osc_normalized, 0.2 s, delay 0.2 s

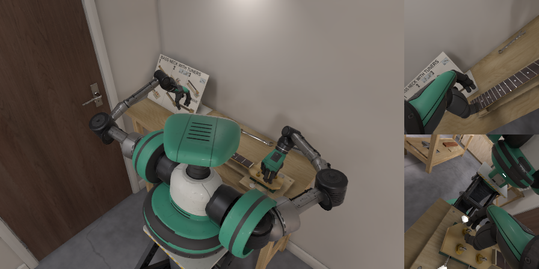R 429 -81 936, 0 3 -100, -100 4 1, 17, tips 15 31 124, 23 63 126, 6 63 125, -10 40 66, -21 39 59. L 418 463 1080, -1 0 -100, -100 1 1, 33, tips 15 -23 124, 23 -71 125, 6 -71 125, -10 -40 66, -21 -39 60. Base. Camera -370 -400 1890, 56 51 -65, 68 -73 0

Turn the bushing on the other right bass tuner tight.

[-0.001, 0.003, -0.044, 0.007, 0.001, 0.264, 0.63, 0.000, 0.000, 0.000, 0.000, 0.000, 0.000, 0.000, 0.000, 0.000, 0.000, 0.000, 0.000, 0.000, 0.000, 0.000, 0.000, 0.000, 0.000, 0.000, 0.000, 0.000, 0.31, 0.000, 0.000, 0.000, 0.000, 0.000, 0.000, 0.000, 0.000, 0.000, 0.000, 0.000, 0.000, 0.000, 0.000, 0.000, 0.000, 0.000, 0.000]
